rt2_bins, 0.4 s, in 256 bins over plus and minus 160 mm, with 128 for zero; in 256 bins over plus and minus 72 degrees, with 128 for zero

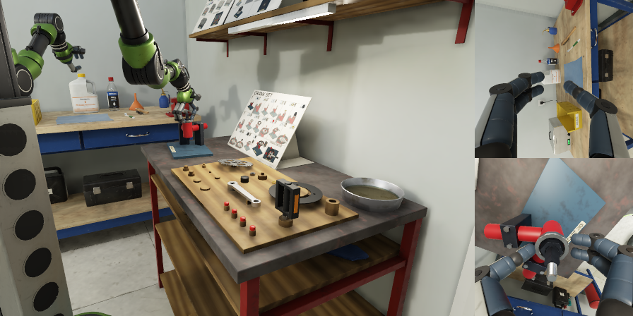R 666 -93 985, -2 0 -100, -98 21 2, 48, tips 0 -34 130, 12 31 131, -12 31 131. L 610 413 1241, 90 33 -30, -29 -10 -95, 30, tips 0 24 145, 12 -23 146, -12 -23 146. Base. Camera -504 -705 1223, 91 29 -30, 31 -95 1

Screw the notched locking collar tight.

0 128 128 126 128 128 127 177 128 133 126 128 125 127 128 126 127 128 128 128 128 128 128 194 128 128 128 128 128 128 128 128 128 128 128 128
